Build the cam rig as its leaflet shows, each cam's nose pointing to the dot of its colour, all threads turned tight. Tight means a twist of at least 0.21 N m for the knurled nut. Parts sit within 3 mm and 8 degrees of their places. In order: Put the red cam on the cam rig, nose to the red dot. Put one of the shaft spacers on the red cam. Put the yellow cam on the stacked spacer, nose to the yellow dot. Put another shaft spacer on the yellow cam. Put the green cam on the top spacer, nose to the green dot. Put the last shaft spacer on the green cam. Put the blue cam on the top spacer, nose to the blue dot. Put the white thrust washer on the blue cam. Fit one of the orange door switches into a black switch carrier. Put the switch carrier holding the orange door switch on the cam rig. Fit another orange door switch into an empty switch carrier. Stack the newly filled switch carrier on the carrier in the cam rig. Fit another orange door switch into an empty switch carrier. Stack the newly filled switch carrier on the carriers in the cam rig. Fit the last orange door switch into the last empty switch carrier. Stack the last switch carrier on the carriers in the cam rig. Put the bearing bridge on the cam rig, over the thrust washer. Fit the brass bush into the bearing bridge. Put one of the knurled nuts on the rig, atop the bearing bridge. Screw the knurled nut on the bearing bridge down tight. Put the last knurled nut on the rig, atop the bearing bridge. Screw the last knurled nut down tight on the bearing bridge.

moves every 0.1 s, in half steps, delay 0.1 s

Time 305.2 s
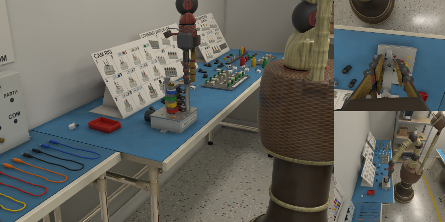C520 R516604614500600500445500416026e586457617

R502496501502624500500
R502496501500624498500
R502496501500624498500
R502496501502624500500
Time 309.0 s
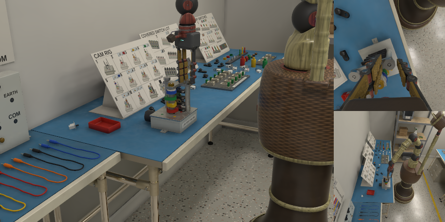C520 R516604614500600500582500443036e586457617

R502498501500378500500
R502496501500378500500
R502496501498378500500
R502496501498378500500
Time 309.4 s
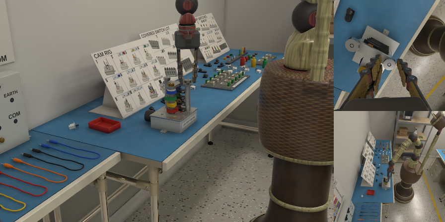C520 R516604614500600500597500525036e586457617

R502498501498378500500
R502498500500376500500
R500496500500376500500
R502496500498378500500
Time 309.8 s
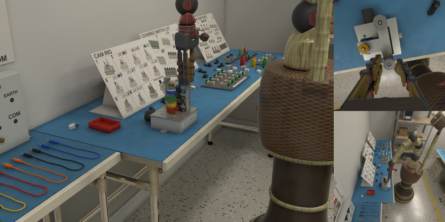C520 R515604614500600500543500590036e586457616

R502496501498378500500
R504498501498378500500
R502498500500378500500
R502498500500378500500
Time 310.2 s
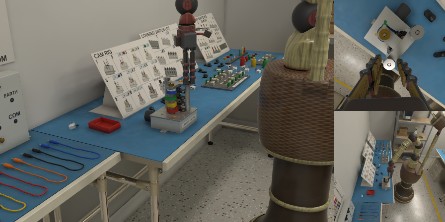C520 R515604614500600500459500591036e586457617

R502496500498378500500
R504496501498378500500
R504496501498378500500
R504496501500378500500
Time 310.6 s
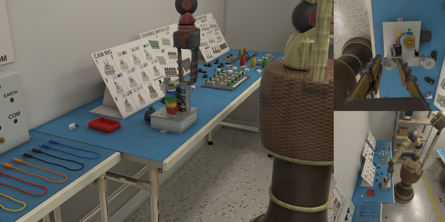C520 R515604614500600500404500528036e586457617

R504496501499378502500
R504498501499376502500
R504498501498376500500
R502496501500404500500
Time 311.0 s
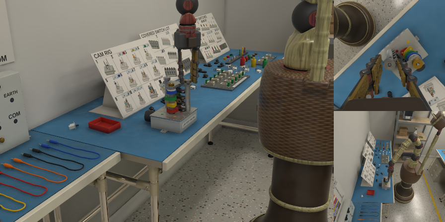C520 R516604614500600500417500444036e586457617

R502496501500450500500
hold
hold
hold
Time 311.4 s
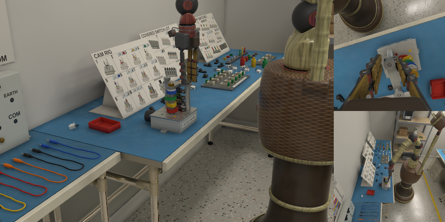C520 R516604614500600500431500427036e586457616

R502496500500500500476
hold
hold
hold
hold
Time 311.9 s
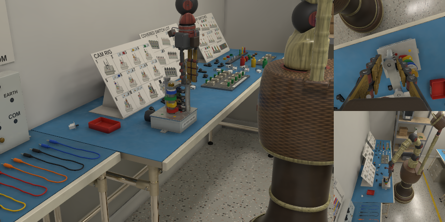C520 R516604614500600500431500427031e586457616

hold
hold
hold
hold
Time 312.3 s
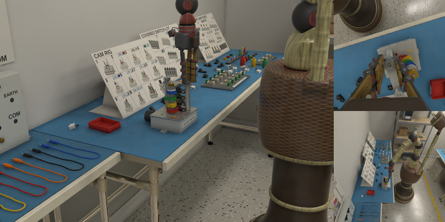C520 R516604614500600500431500427026e586457616

hold
R502496501500526500500
R502496501500572500500
R502496501500608500500
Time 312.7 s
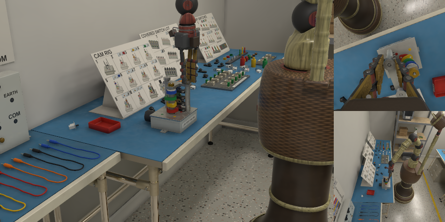C520 R516604614500600500417500444026e586457617

R502496501502622500500
R502496501502622500500
R502496501502622500500
R502496501502622500500
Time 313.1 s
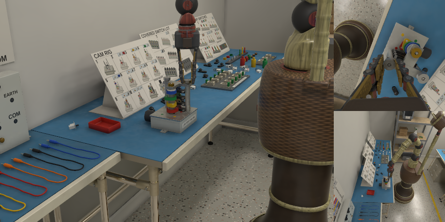C520 R515604614500600500404500526026e586457616

R502496501502624500500
R502496501500624500500
R502496501500622500500
R502496501500622500500
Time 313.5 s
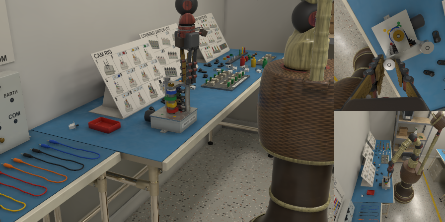C520 R515604614500600500458500591026e586457617

R503496503500622500500
R503496503502624500500
R503496503502622500500
R504498501502622500500
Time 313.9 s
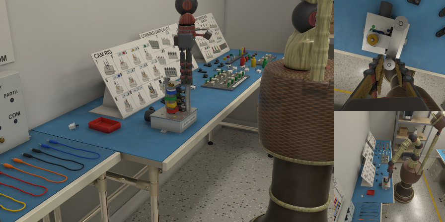C520 R515604614500600500542500591026e585457617

R504498501502622500500
R504498501502622500500
R504498501502624500500
R504498501502624500500
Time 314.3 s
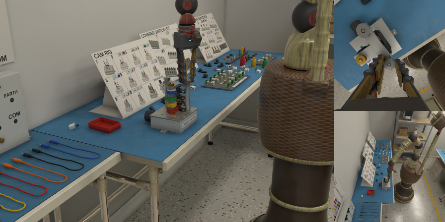C520 R515604614500600500596500527026e586457617

R504498501502624500500
R505498503502606500500
R502496501500470500500
hold
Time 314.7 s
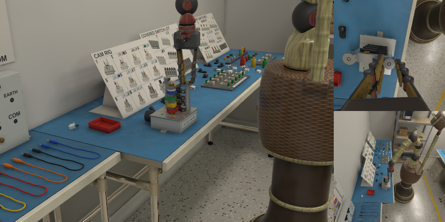C520 R516604614500600500597500474026e586457617

hold
hold
hold
R502496501500514500500
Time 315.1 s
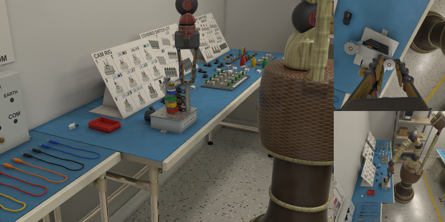C520 R516604614500600500600500496026e586457617

R502496501500530500500
R502496501500540500500
R504496501500542500500
R505496503500542500500
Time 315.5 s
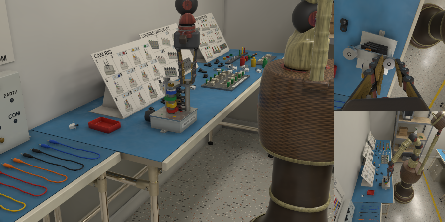C520 R515604614500600499597500474026e586457617

R505496503500540500500
R505496503500530500500
R504496501502522500500
R504496501502516500500
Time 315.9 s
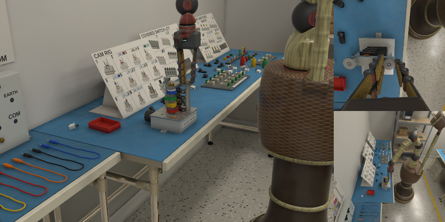C520 R516604614500600499589500454026e586457617

R504496501500514500500
R505496503500514500500
R505496503500518500500
R505496503500526498500
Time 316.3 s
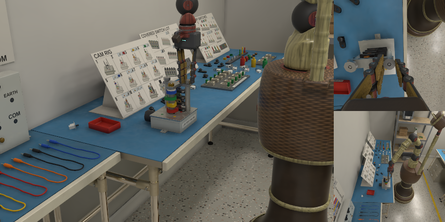C520 R516604614499600499584500446026e586457617

R504496501500532498500
R504496501502524500500
R504496501502512500500
hold
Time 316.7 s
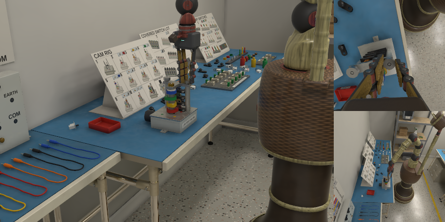C520 R515604614500600500575500434026e586457617

hold
R505496503500502500518
hold
hold
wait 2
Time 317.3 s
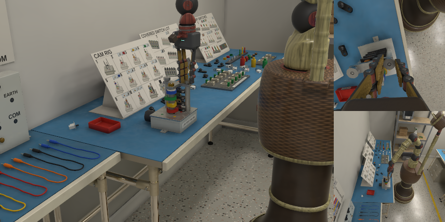C520 R516604614500600500575500434029e586457617

hold
hold
hold
R501490498
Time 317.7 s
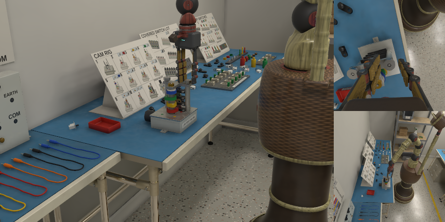C520 R516604615500600500574500433044e586457617

R502478500
R510456499
R523432502
R544418501
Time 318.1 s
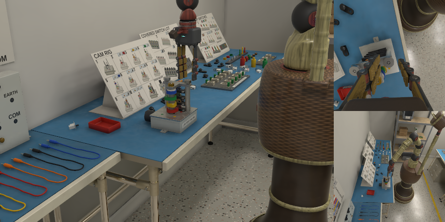C520 R517596614500600500574500433044e592453617

R566420502
R579428500
R583434501
R571446502
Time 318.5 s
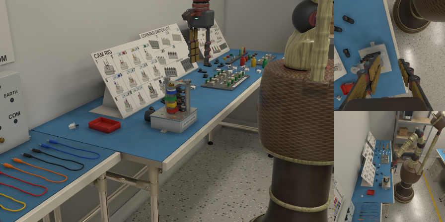C520 R532582614499600500574501433044e614446618

R550462502
R527478501
hold
hold
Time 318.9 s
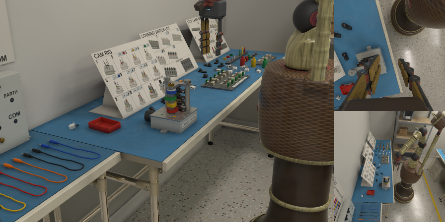C520 R539577614499600500574500433044e622445618

hold
R504496501
hold
hold
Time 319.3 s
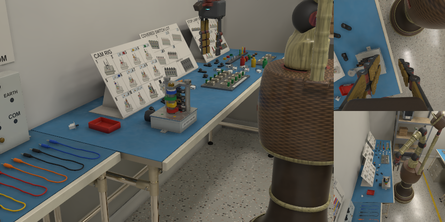C520 R539577614500600500574500433044e622445618

R504496501
hold
hold
hold
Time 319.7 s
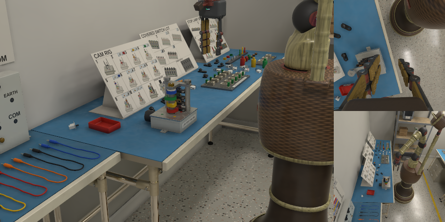C520 R539577614500600500574500433044e622445618

hold
hold
hold
hold
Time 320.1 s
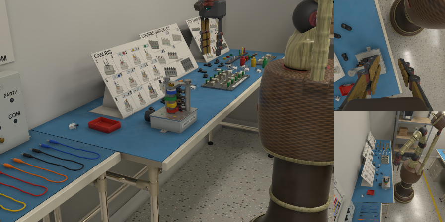C520 R539577614500600500574500433044e622445618

done
